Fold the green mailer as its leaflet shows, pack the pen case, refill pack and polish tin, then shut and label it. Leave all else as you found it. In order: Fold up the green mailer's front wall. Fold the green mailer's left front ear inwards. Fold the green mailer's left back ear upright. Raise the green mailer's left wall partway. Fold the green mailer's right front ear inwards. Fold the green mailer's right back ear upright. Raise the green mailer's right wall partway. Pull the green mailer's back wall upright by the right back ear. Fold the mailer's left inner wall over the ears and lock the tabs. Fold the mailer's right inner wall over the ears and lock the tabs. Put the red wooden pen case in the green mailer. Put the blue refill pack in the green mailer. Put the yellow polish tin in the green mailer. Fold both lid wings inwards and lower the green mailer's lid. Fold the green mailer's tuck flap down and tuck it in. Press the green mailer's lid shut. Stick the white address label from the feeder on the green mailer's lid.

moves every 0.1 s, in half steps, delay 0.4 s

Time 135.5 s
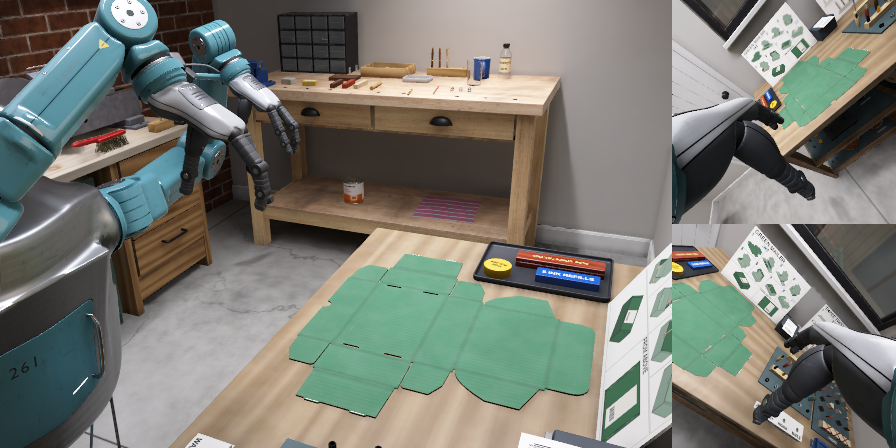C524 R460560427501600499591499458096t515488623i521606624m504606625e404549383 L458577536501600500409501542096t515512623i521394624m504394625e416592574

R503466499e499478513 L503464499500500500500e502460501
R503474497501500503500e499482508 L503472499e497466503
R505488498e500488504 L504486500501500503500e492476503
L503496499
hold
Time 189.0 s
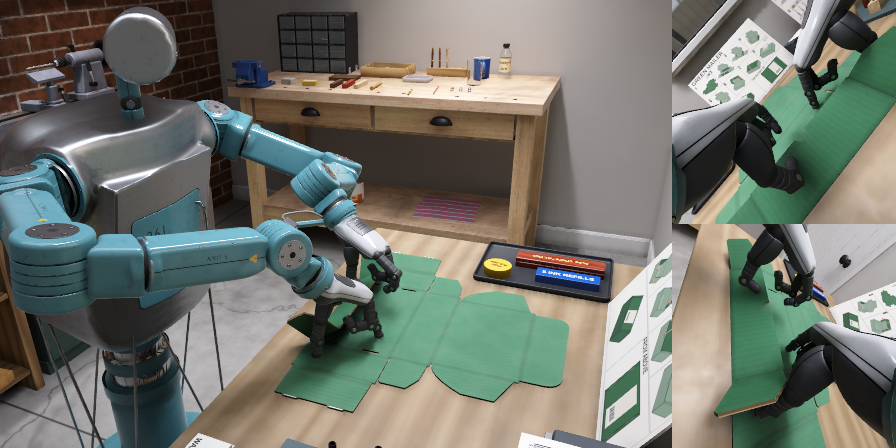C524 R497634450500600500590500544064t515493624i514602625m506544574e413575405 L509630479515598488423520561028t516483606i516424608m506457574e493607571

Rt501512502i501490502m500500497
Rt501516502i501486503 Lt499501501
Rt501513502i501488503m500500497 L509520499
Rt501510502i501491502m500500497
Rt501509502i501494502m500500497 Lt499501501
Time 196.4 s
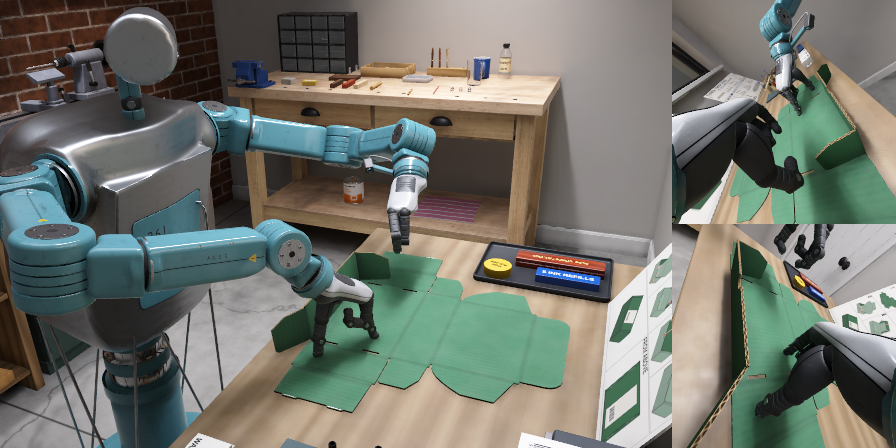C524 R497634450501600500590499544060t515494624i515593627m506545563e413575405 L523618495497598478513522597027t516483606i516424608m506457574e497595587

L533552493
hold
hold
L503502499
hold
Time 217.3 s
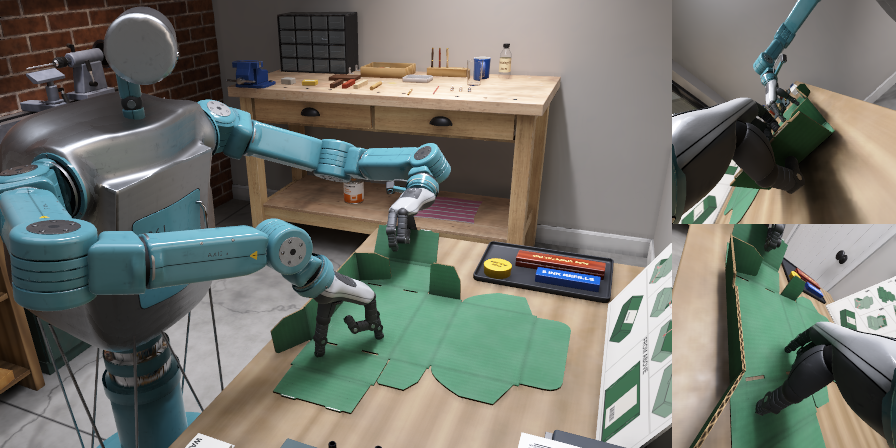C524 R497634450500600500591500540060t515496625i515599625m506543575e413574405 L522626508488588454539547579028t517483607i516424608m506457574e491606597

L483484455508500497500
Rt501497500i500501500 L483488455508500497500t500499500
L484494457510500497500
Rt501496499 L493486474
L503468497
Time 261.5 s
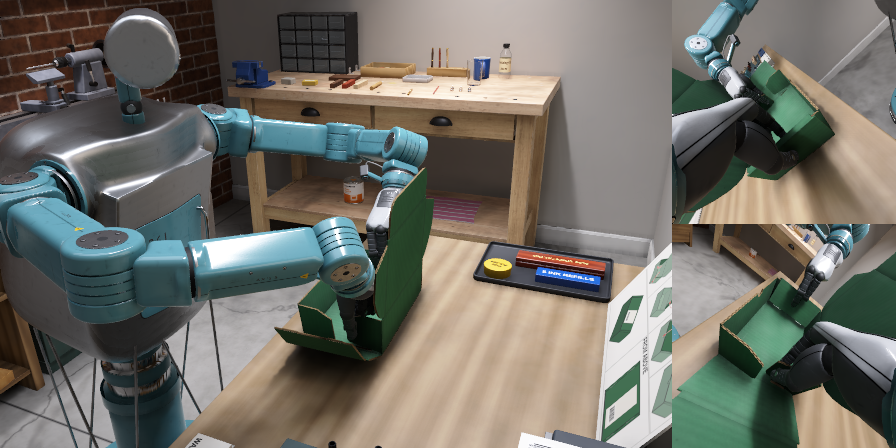C524 R500630451491599505548499588000t517539624i517550625m506545562e428577405 L514626500502600492538506592009t516468623i515432625m506457571e497593588

hold
Lt500498500i501506499
Lt500497500i501508499m500500499
Lt500496499i501509498
Lt500495499i501510498
Lt500493498i501511497m500500499
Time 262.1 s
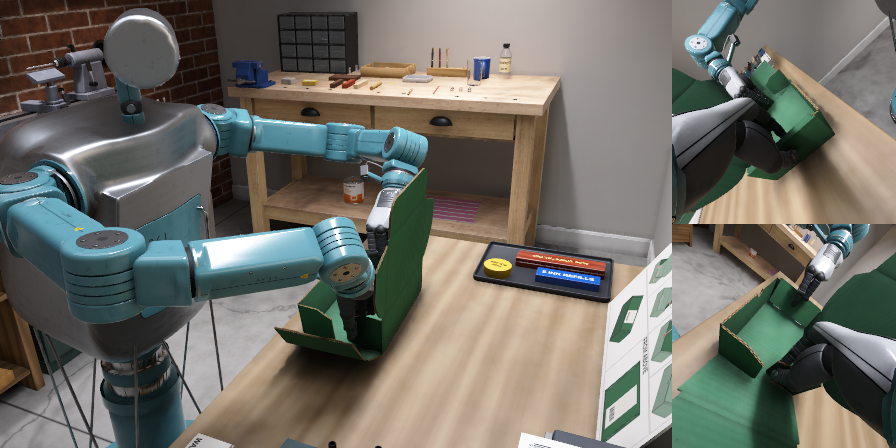C524 R500630451491599505548499588000t517539624i517550625m506545562e428577405 L514626500502600492538506592008t516467623i515432625m506457571e497593588

Rt501528486i506470483 Lt500493498i501511497
Lt501492498i502512497m500499499
Lt501491497i502513496m500499499
Lt501490497i502514496
Lt501489496i501515495m500500499
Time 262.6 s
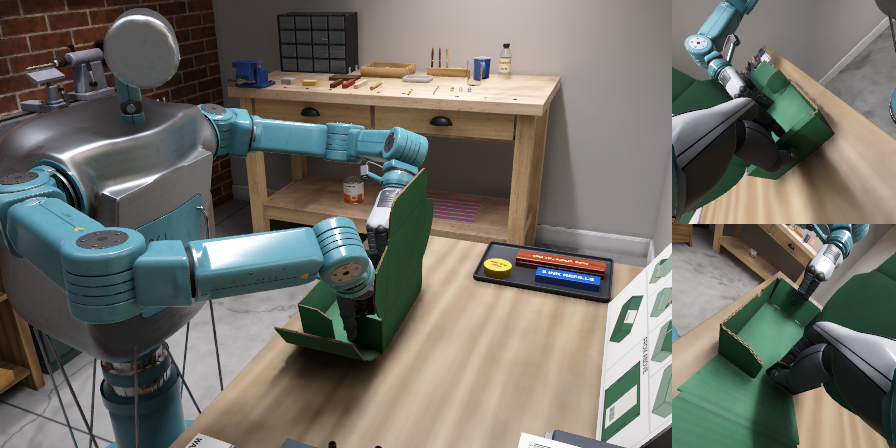C524 R500630451491599505548499588000t517539624i517550625m506545562e428577405 L514626500502600492538506592004t516465623i516435625m506457569e496593588

Lt501488496i502515495
Lt501487496i502516495m500500499
Lt502486495i503517494m500500499
L499500497503502499500t501493498i501509498
L498500493508502497500t500501500i500499500m500500501
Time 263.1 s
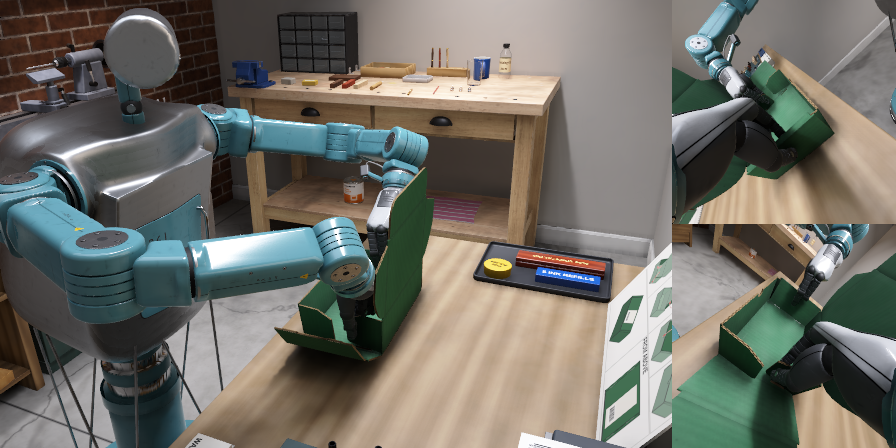C524 R500630451492599505548499588000t517539624i517550625m506545562e428577405 L514626500502600492538506592002t516464623i515437625m506456568e496593588

L498502489513502494500t500501500m500500501e509480478
L496506488520500493500t500501500i500498500
L496508488525498490500t500500499i500498500
L496510488528498487500t500500499i500497500
L498512489530500488500t500506500i500493500m500500502
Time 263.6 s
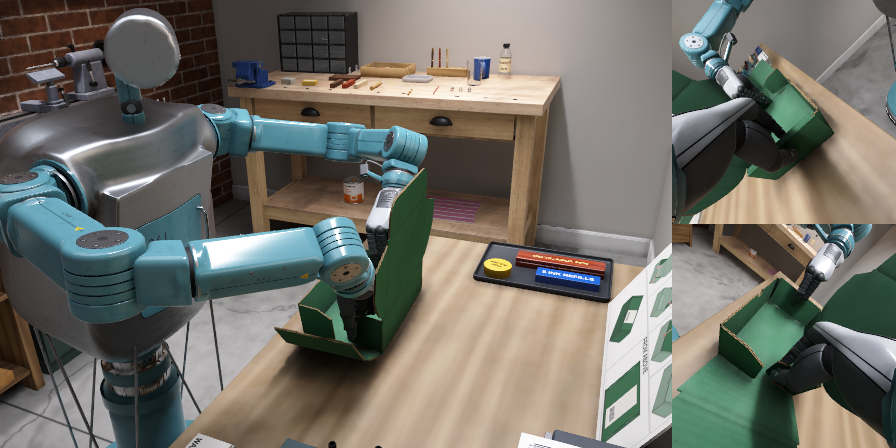C524 R500630451492599505548499587000t517539624i517550625m506545562e428577405 L514626500504600496539502592005t516466623i515436625m506456567e497592587

L497512490530498488500t500508500i500491500
L498512493530498488500t500508500i500492500m500500502
L500510496528498487500t500506500i500494500m500500505
L501508498521498491500t500502500
Lt500495500i500503500
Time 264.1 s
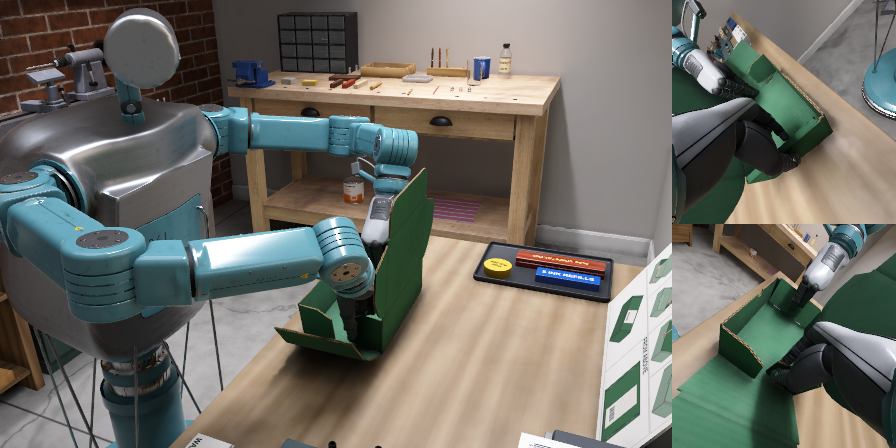C524 R500630451491599505548499588000t517539624i517550625m506545562e428577405 L513627498514597520537476590016t515474624i515430625m506456569e499586577

Lt500491500i500508500m500500499
Lm500500498
Lt500493499i501507499m500500497
Lt500492499i501507499m500500497
Lt501492499i501508499
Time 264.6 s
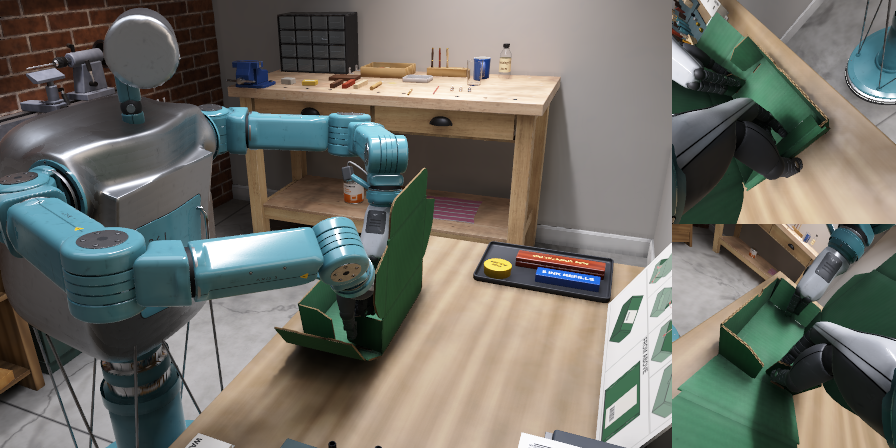C524 R500630451491599505548499588000t517539624i517550625m506545562e428577405 L513629498521591537533458585024t515478624i515424625m506456574e500582568

Lt501491498i501508499
Lt501489498i501508499m500500499
Lt501487497i501508498m500500499
L500500500t501487497i501508498m500500499
L500500500t501486497i501509498m500500499
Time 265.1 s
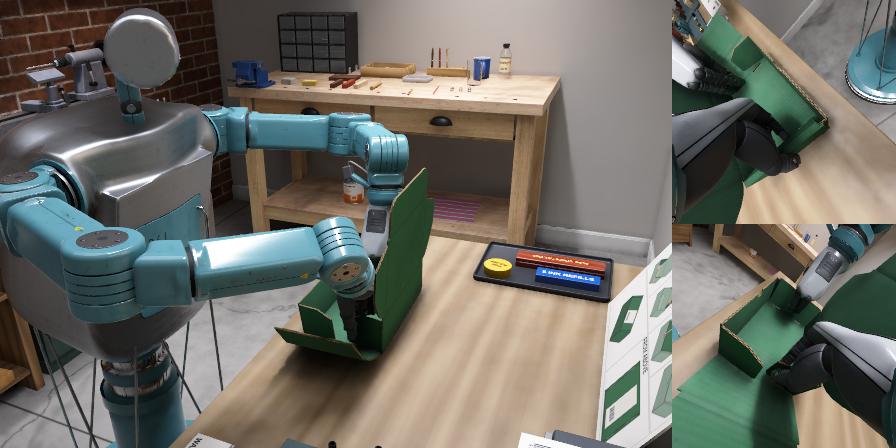C524 R500630451492599505548499587000t517539624i517550625m506545562e428577405 L513628498521591537533458585014t515473624i516432625m507456570e500582568

L500500500500502500500t501486497i501509498m500500499
L500500500497502501500t501486496i501510497m500500499
L502498501495500502500t501485495i501512496m500500499
L502498501494500504500t501484495i501514496
L502498501495500502500t501484495m500500499
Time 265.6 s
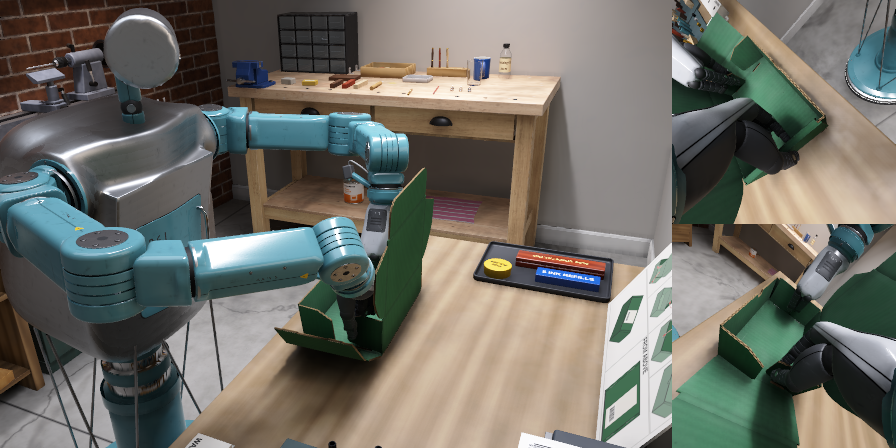C524 R500630451492600505548499587000t517539624i517550625m506545562e428577405 L513628498521591536533458585007t516468623i517436624m507456568e500582569

Lt501483495i502514496
Lt501482494i502516495m500499499
Lt502481493i503518493m500499499
Lt502480493i503519493
L501498498492500503500t502479492i504519493m500500499
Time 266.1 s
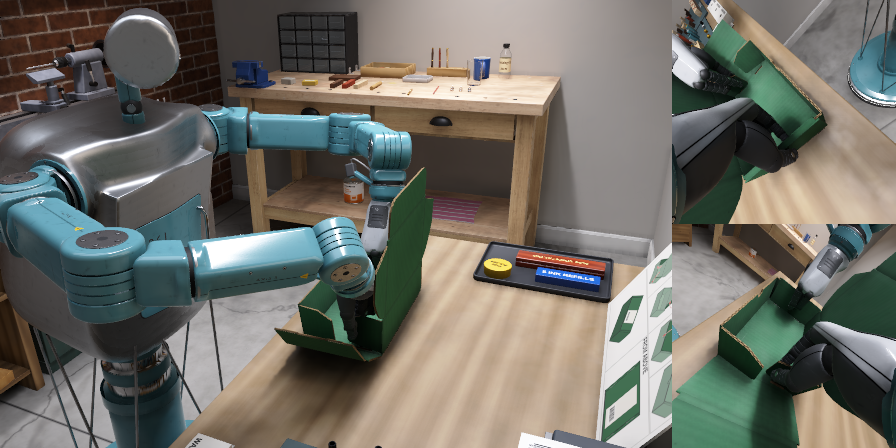C524 R500630451492600505548499587000t517539624i517550625m506545562e428577405 L514628499519593532534463586003t516465623i516438624m507456567e500583571

L499496502479500509500t502478491i503519492
L500496504469502514500t502477490i503520491m500500499
L502496505464502516500t501477490i502521491m500500499
L504498506462502515500t502476490i503522490e490526554
L504500506462502515500
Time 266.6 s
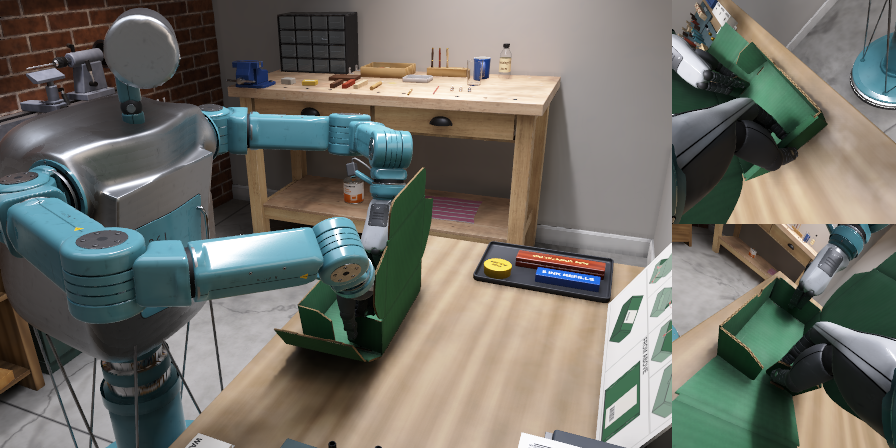C524 R500630451492600505549499587000t517539624i517550625m506545562e428577405 L514627499517594528535467588000t517463623i518441624m507456565e500583573

L504498506472500511500t502474488i504523490m500500499
hold
hold
L501502498499500502500
Lt502475488i502523488
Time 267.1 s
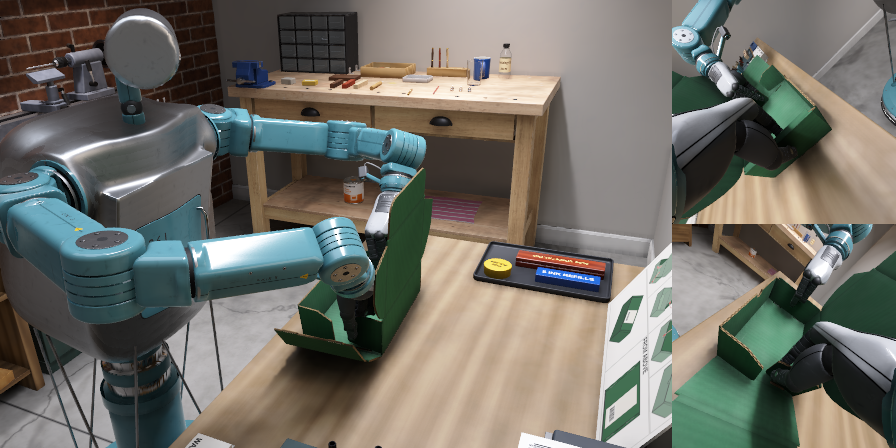C524 R500630451492600505549499587000t517539624i517550625m506545562e428577405 L514627500504600496539502592000t516462623i516442624m507455564e497591586

hold
L500504500497500501500
L501510498494500504500
L501516498
L501524498
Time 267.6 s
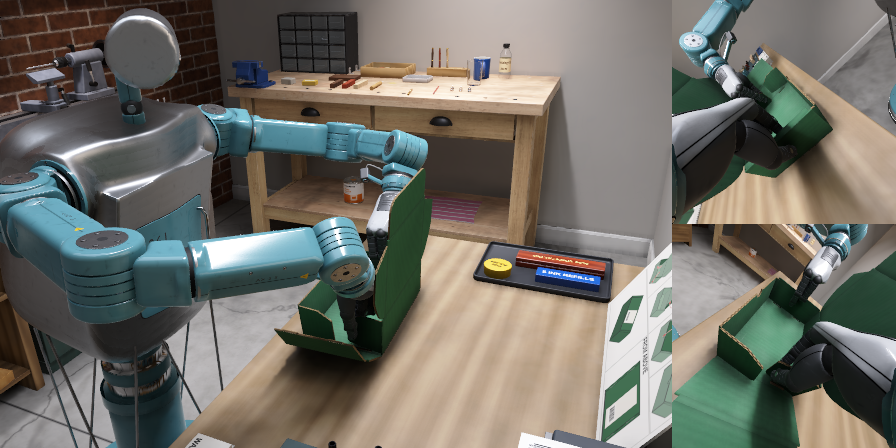C524 R500630451492600505549499587000t517539624i517550625m506545562e428577405 L514627500503600493538505592000t517461623i518443624m507455563e497592588

L501528498499500502500
hold
hold
L500530500t501483493i502515493m500501501
R500508500 L500532500t500496499i500504499m500500501
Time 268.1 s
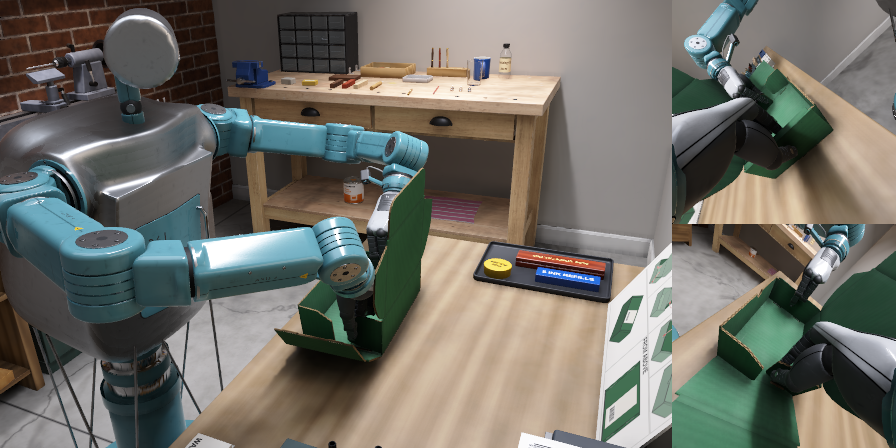C524 R500630451492600505549499587000t517539624i517550625m506545562e428577405 L514627500502599490538509592000t517462623i518444624m507454562e496593589

L500536500t500501500i500499500
L500538500m500500501
hold
Lm500500502
L502536505t498500500i497496501m499503515
Lt498496499i498500500m499503514
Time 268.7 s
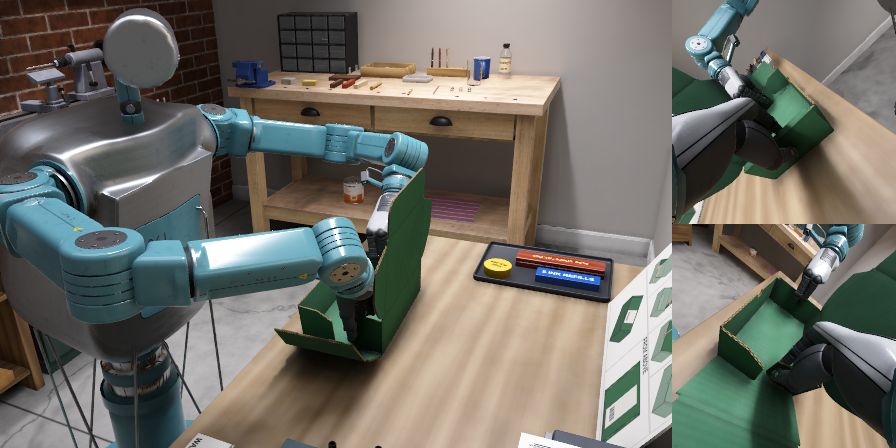C524 R500630451492600505549499587000t517539624i517550625m506545562e428577405 L514628499503599489538510592002t517465624i518443624m507454560e496594589

Lt499491498i499505499m500501511
Lt500490498i501508498m500499505
L501540503m500498503
L501530503t500496499i500502499m500500503
L500510500502500501500t500500499i500498501m500501502
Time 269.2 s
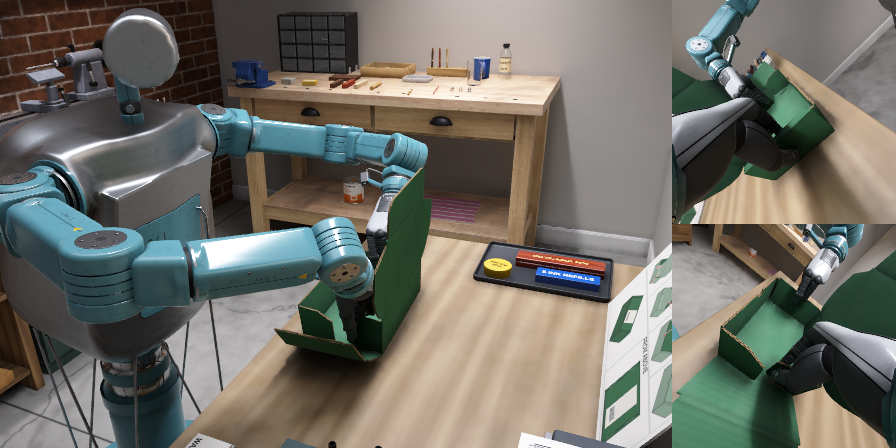C524 R500630451492600505549500587000t517539624i517550625m506545562e428578405 L514628499503599488538510592004t516467624i516438625m506457562e496594589

L499500497504500500500t500501500i499496501
L497496490516500498500t500502500i500497500
L496494488523498496500t500502500i500497500m500501501
L494490487524498494500t500501500i500497500
L495490490520500493500t500507499i500491500m500500503
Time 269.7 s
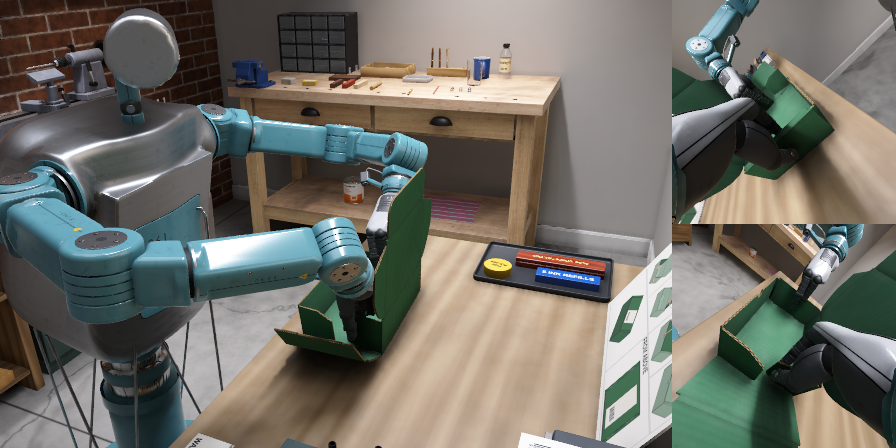C524 R500630451492600505549499587000t517539624i517550625m506545562e428578405 L514628499503599488538510592003t516466624i516441625m507456562e496594589

L497490490516500491500t500507499i500491500m500500506
L500496494513498494500t500507499i500491500m500499508
Lm500500506
L500500500m500500505
Lt500496500i500503500
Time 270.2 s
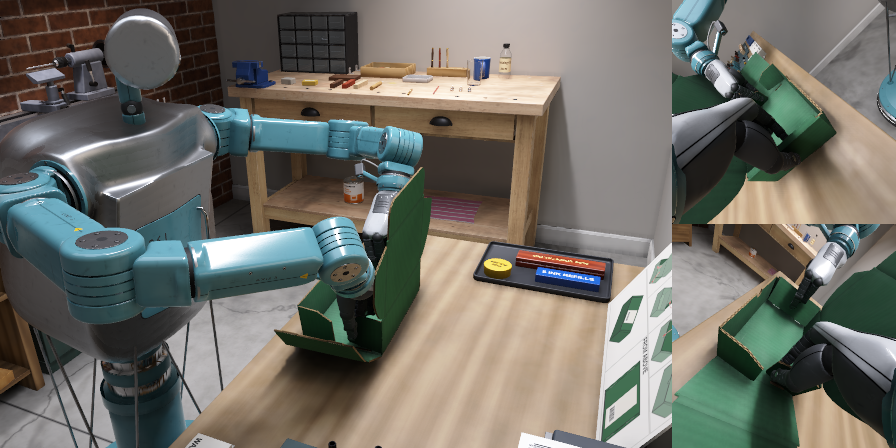C524 R500630451492600505549499587000t517539624i517550625m506545562e428577405 L513626497508600505538492592014t515474625i515433625m507457564e499589582

Lt500492499i500508499m500499500
Lm500499498
Lt501492499
L498502499t501492499i501505499m500500498
Lt501491499i501506499m500500497
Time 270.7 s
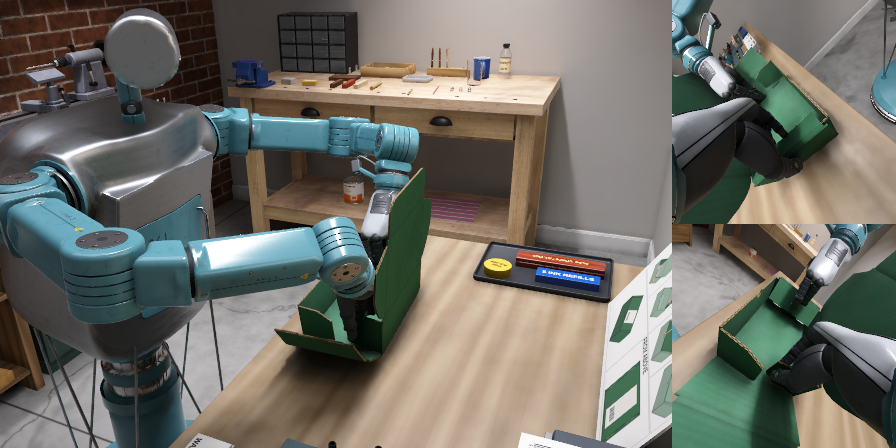C524 R500630451492600505548500587000t517539624i517550625m506545562e428577405 L513625497510599511537486592024t515480624i515425625m507457573e499587579

Lt500491499i501507499m500500497
Lt501490498i501507499m500500497
Lt500493499i500503500m500500497
Lt500496499i499499500m500500497
Lt500498500i499497501m500499498
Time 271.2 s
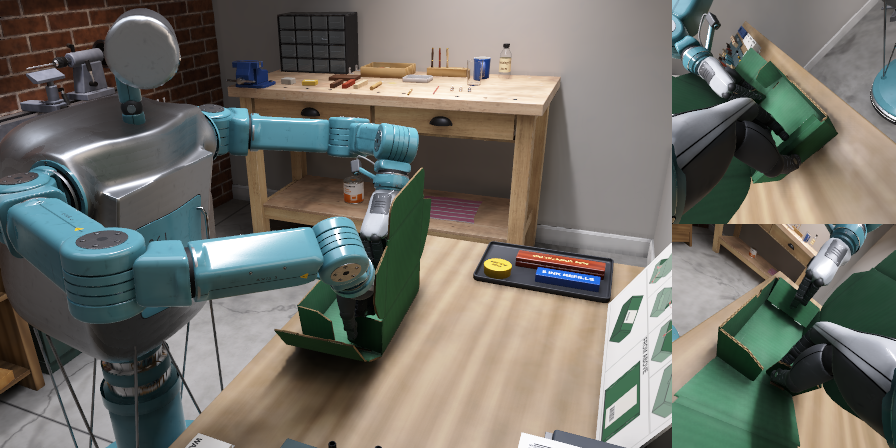C524 R500630451492600505548500587000t517539624i517550625m506545562e428577405 L512625497510599511537486592015t515474624i516432624m507456570e499587579

L499502497503500499500t501494499i500501500m499500500
L496510499517498494500t502484496i502511497m500500501
L494516498532496489500t502483495i502513496e505472459
L495518496537498487500t502481495i502514496
L497518497533498487500t501482495
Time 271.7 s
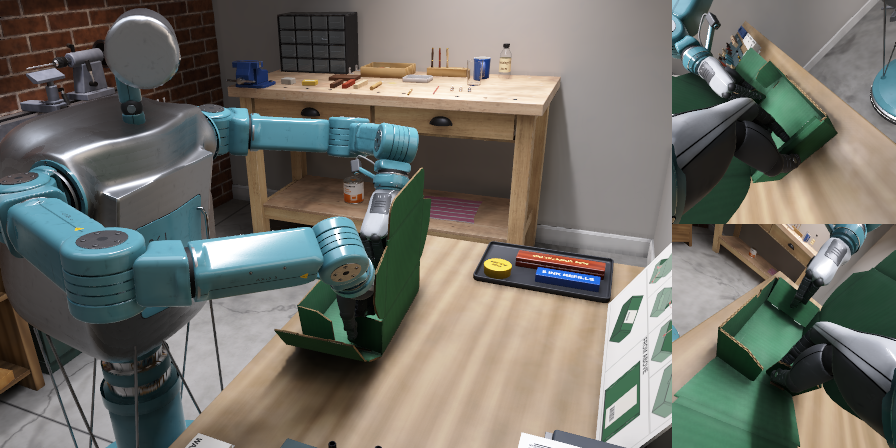C524 R500630451492600505549500587000t517539624i517550625m506545562e428577405 L512625497510599511537486592014t515474624i515434624m507456565e499587579

L500514500521498491500t501483495i501508498
L500506500510500495500t501482494i501507498m500500499
L502506501t501481493i501509497
L501504503t502480493i502511497
L503504503497500501500t502480492i502512496
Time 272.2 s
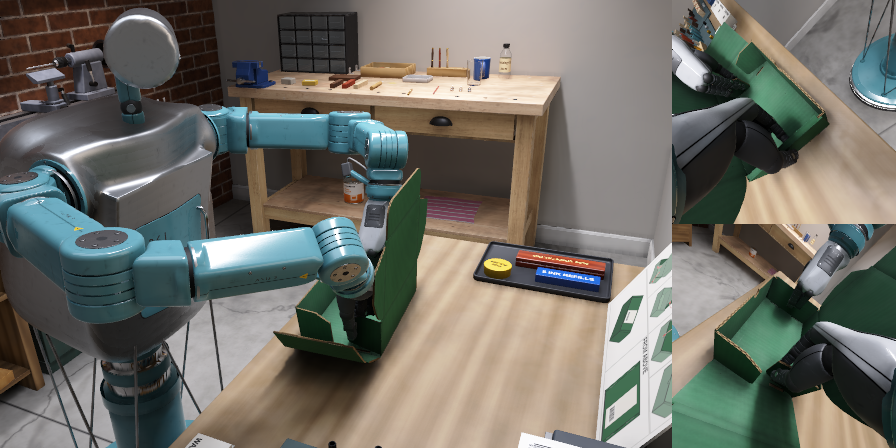C524 R500630451492600505549500587000t517539624i517550625m506545562e428577405 L512627498519592535532461586000t516466623i517444622m507456566e500582570

L503502503t502479492i502514495m500500499
L502502505497500503500t502479491i502515494
L502500505492500503500t502478491i502516493m500499499
L502500505490500503500t502478490i502517492
L502500505488500504500t502477490i502518492m500499499
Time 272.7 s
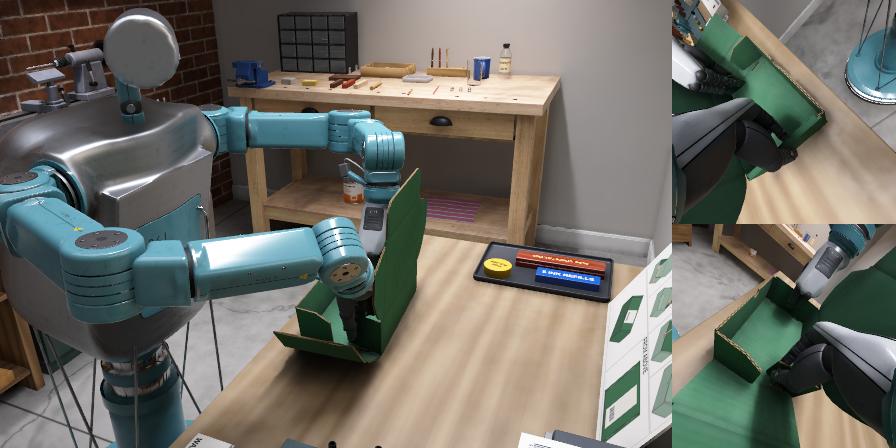C524 R500630451492600505549499587000t517539624i517550625m506545562e428577405 L512627498520590537532458585000t516463623i517443623m507456565e500581569

L502500505482502508500t503477489i503519491
L502500505474502511500
L504498506469502514500t504475489i504522491m500500499
L503498508467502513500
L503500508465502512500
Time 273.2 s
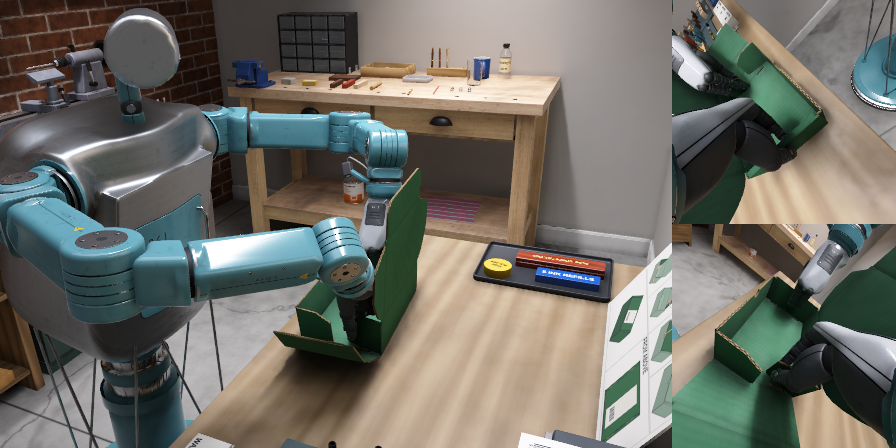C524 R500630451492600505549499587000t517539624i517550625m506545562e428577405 L512627499517594530533466588000t516462622i516443623m507455564e500583573

L504500506470502512500t503478490i504525488
L503500503482500508500
hold
hold
hold
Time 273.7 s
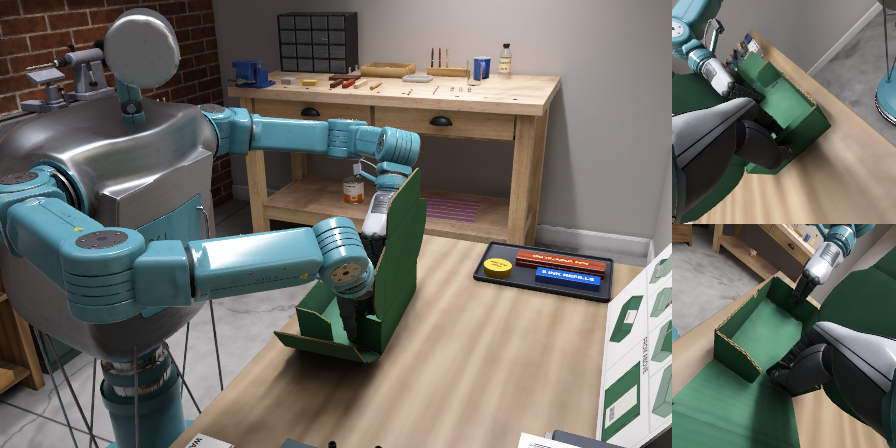C524 R500630451492600505549499587000t517539624i517550625m506545562e428577405 L512627500506600501537497593000t516459622i517441625m507455563e498590586

hold
L501500498
L501498498
hold
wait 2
L498506499497500501500
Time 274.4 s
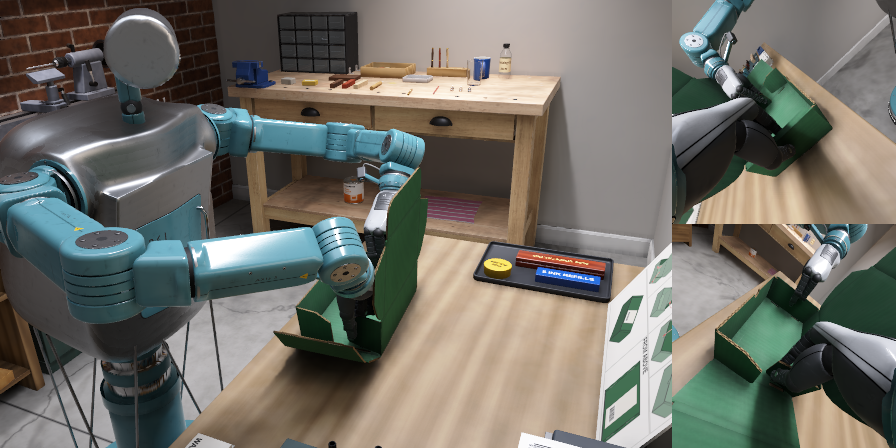C524 R500630451492600505549499587000t517539624i517550625m506545562e428577405 L513627500503600493537505593000t516459622i516441625m507455563e496593589

L496512500496498500500
L497518501497498501500e496506509
L498524499e498504506
L498532499
L497536501
L497538501
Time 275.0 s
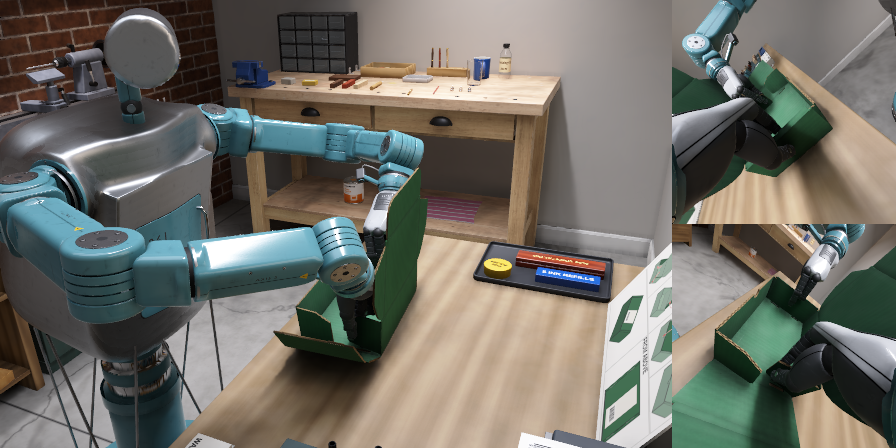C524 R500630451492600505549499587000t517539624i517550625m506545562e428577405 L512627500503600491536507593000t515459622i516441625m507455563e496593590

hold
hold
Lt503482493i504520491
Lt502486494i503517493
Lt502488495i502514494
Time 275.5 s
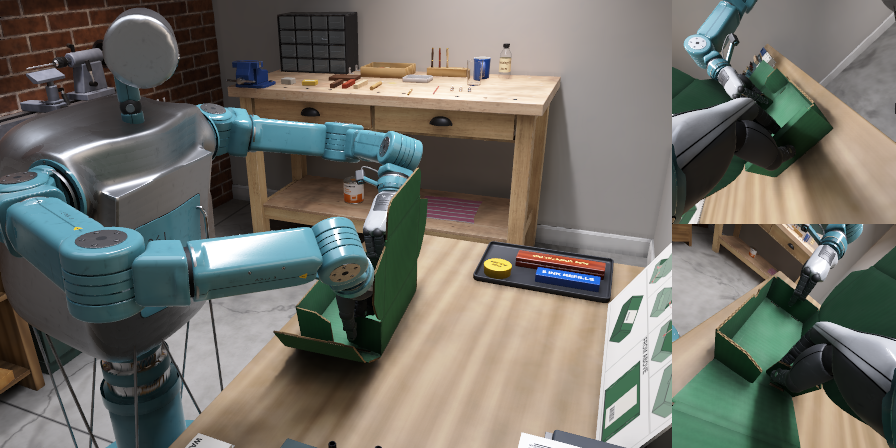C524 R500630451492600505549500587000t517539624i517550625m506545562e428577405 L512627500504599490536508593000t515459622i516442624m507454561e496593590

Lt501489496i501513495
Lt502490497i502511496
Lt502490497i502510496
Lt501491497i501509497
L499534504i501508497
Lt501491497
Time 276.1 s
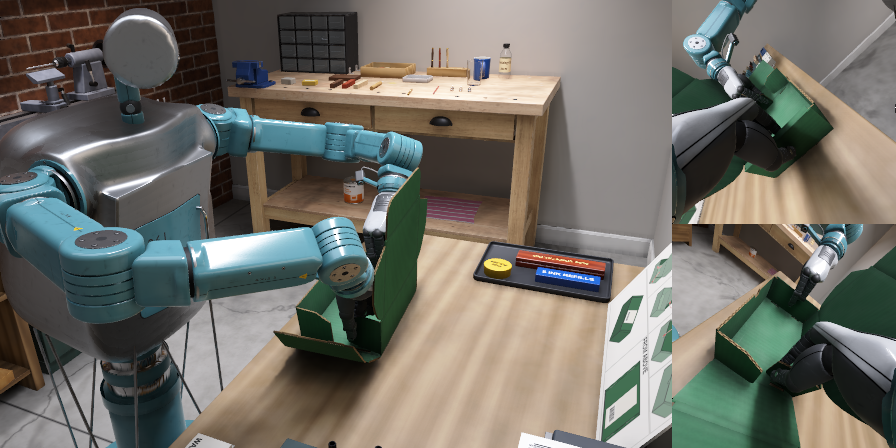C524 R500630451492600505549500587000t517539624i517550625m506545562e428577405 L512628499504599490536508593000t515461622i516443624m507454560e496593590

hold
Lt501491498
Li501507498
Lt501492498i501506498
L500536504t501493498i501505498
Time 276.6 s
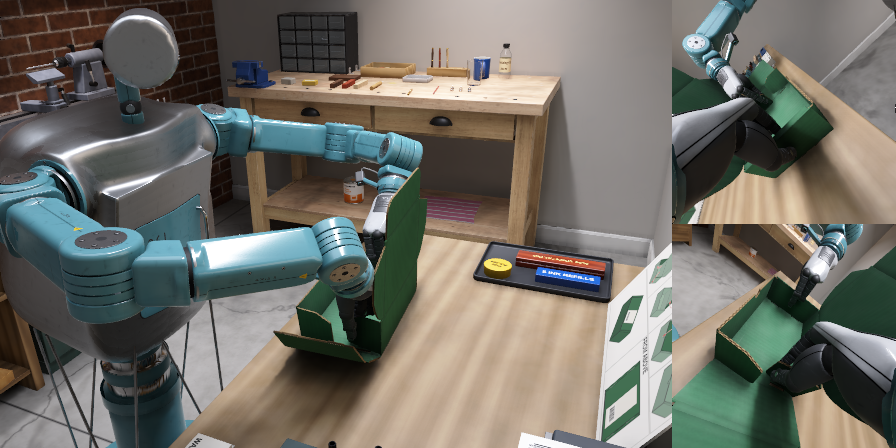C524 R500630451492600505549500587000t517538624i517550625m506545562e428577405 L512628499504599490536508593000t515462622i516443624m507454560e496593590

hold
L500536506t501494498i501504499
L500538506
hold
hold
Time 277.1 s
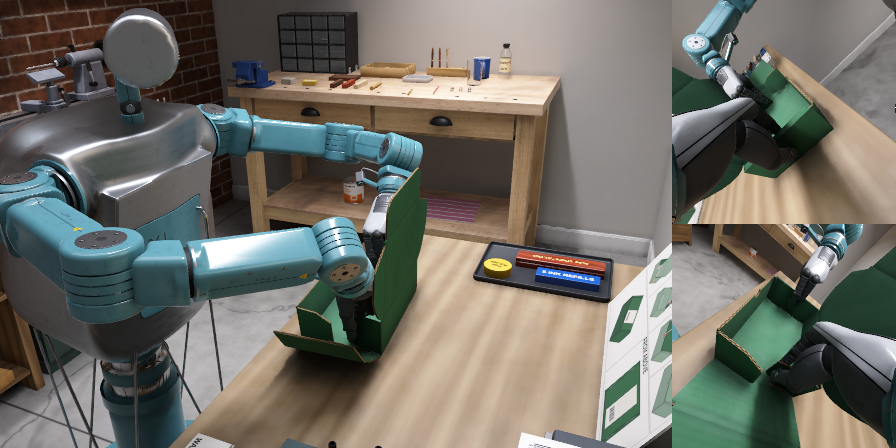C524 R500630451492600505549500587000t517538624i517550625m506545562e428577405 L512628499504599490536508593000t515463623i516443624m507454560e496593590

L499518502502500501500t500496499i500502499m500500502
L498500499t500499500i500501500m500500501
L494494493509500499500t500501500i500499500
L492490486516498498500t500502500i500499500
L493488484521498495500t500501500i500498500
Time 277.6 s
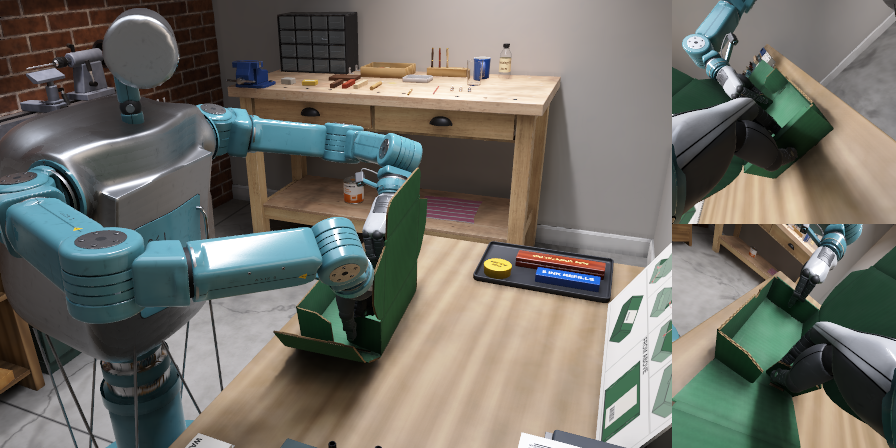C524 R500630451492600505549500587000t517538624i517550625m506545562e428577405 L512628499504599490537508593000t515463623i517443624m507454560e496593590

L496488488522498493500t500500499i500497500
L497490490519498495500t500507500i500491501m500501504
L499492491515498495500t499509500i499490501m500501505
L500496494508500497500t500509500i499491501m499502508
Lt500506500m499500506
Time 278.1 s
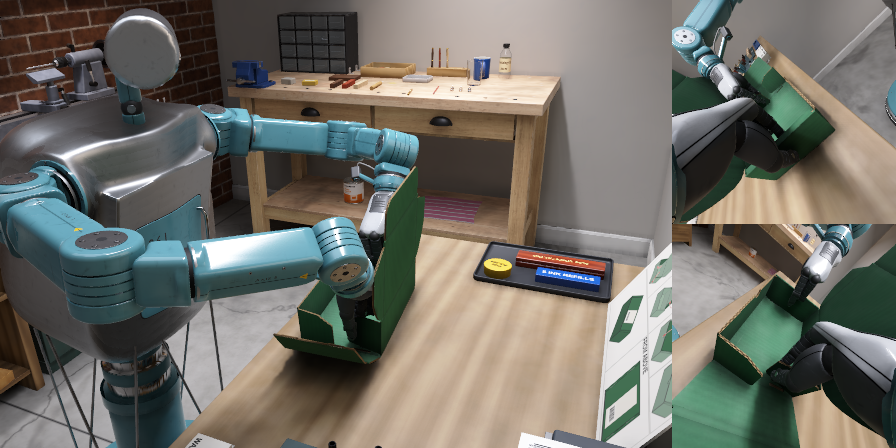C524 R500630451492600505549499587000t517539624i517550625m506545562e428577405 L511626497506600500536498593006t515469624i516442624m507454561e498590585

Lt500501500m499500506
Lm500500502
L500502500t500498500m500500502
Lm500500502
L500504500
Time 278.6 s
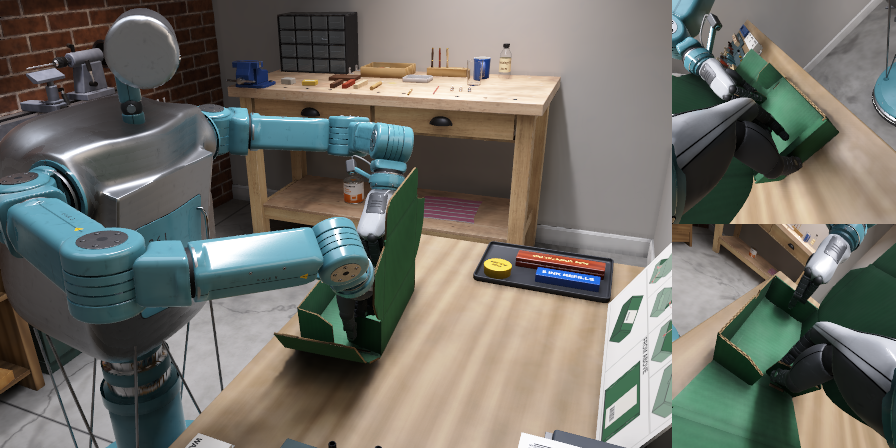C524 R500630451491600505548500587000t517538624i517550625m506545562e428577405 L511624496510599511535486593021t515479624i516430625m506456569e499586579

L499504502m500500502
hold
L500502500i500499500
Lm500500501
hold
Rt500515494i503484493 L501484498
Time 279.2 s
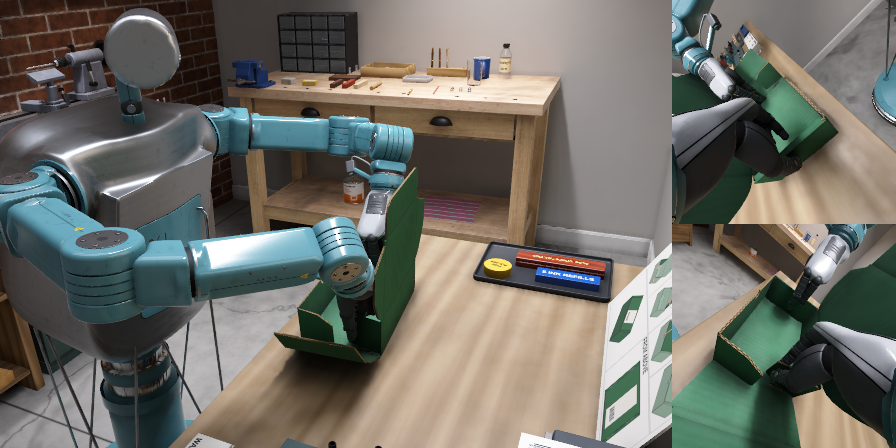C524 R500630451491600505548500588000t517538624i517550625m506545562e428577405 L510625496510599511535486593020t515478624i516429625m506456573e499587580

R500504500t500499500i500499500 L501456498
R500500500i500501500 L497444492497500501500
R498496499500500500500t500499500i500501500 L492448482491500501500e503476493
R496482500501498496500t500499500i500502500 L483466466484500502500e501488492
R491464501501496492500t500498500i500502500 L478488451478498502500
R487446499501492486500t499492500i498512500m500500503e479472483 L481500456480498503500
